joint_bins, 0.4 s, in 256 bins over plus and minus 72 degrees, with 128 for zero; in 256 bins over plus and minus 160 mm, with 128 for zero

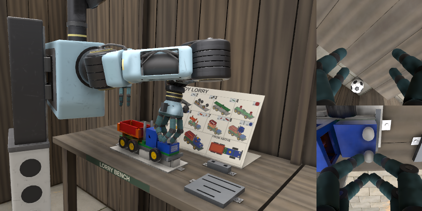R joints 102 52 -107 129 -79 85 -32, 319 -164 116, -20 -6 -98, 29 -96 0, 11, tips 18 -14 131, 19 13 132, -19 7 130, -19 -6 131. L joints 87 87 -82 128 -87 94 -73, 363 330 160, 0 0 -100, -41 -91 0, 70, tips 18 43 131, 19 -43 131, -19 -43 131, -19 43 131. Torso joints 649. Base. Camera -141 -899 389, 49 85 -18, 87 -49 4

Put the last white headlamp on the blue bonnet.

127 128 127 128 126 127 128 0 128 128 128 128 128 128 128 128 128 128 128 128 128 128 128 128 128 128 128 161 128 128 128 128 128 128 128 128 128 128 128 128 128 128 128 128
